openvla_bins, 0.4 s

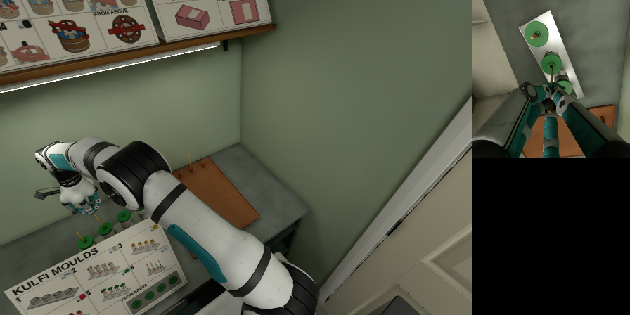R -523 185 810, -4 75 66, 53 -55 65, 2, tips 0 -7 147, 7 -1 150, 3 8 148, -6 8 149, -9 -2 151. Base. Camera 912, 0 -73 -69

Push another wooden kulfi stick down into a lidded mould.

128 134 133 126 130 126 0 128 128 128 128 128 128 129 127 128 128 128 128 128 129 128 128 128 128
